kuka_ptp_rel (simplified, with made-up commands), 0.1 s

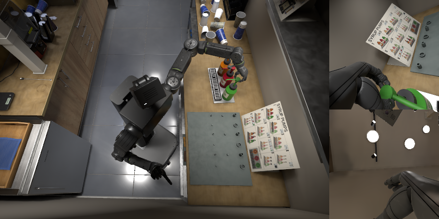R joints -20 14 -2 137 28 50 -29, 352 -244 372, 80 -18 57, -57 3 82, 81, tips 13 -10 103, 18 89 104, 3 90 105, -11 90 102, -24 88 86. L joints 78 106 -71 93 102 -63 -14, 383 587 260, -4 -1 -100, -100 1 4, 25, tips 11 -19 104, 20 -54 105, 6 -57 105, -9 -36 47, -18 -35 42. Torso joints 772. Base. Camera 381 -273 1275, -25 33 -91, 81 58 -1

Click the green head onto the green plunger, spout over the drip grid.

L: PTP_REL {A1 -0.30, A2 0.06, A3 -0.57, A4 0.34, A5 -0.35, A6 0.94, A7 0.79}
L: GRIP(9.5)
